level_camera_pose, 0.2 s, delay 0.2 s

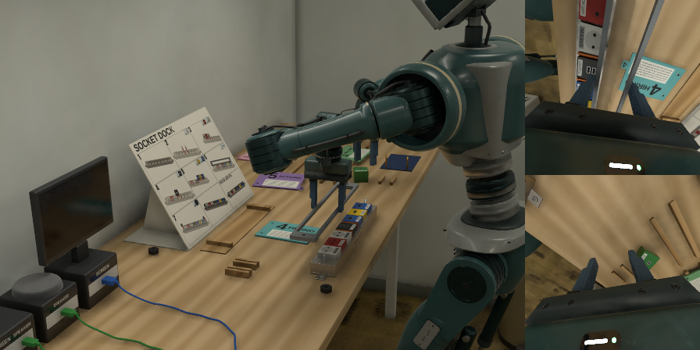R 292 656 2062, 1 100 0, -61 1 79, 55. L 148 662 1703, -1 100 -1, -93 -1 37, 59. Base. Camera 757, -1 32 95, 100 2 0
R573664766501600500439501579055 L537666676499600499407499537059 B500500500

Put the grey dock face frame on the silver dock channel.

R573664765501600500439501579055 L549668671499600499407499538050
